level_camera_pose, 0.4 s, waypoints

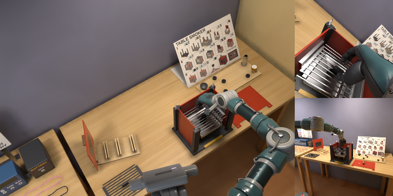R 174 1278 833, -4 100 -1, -61 -1 79, 33, tips 15 23 124, 23 71 126, 6 70 125, -10 40 63, -21 38 57. Base. Camera 1477, -7 81 59, 100 9 0
R543820458496600499439499579033t500500500i500500500m500500500r500500500l500500500 B500500500

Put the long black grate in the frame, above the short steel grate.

R532803449497600499440499580033r500500503l500501502
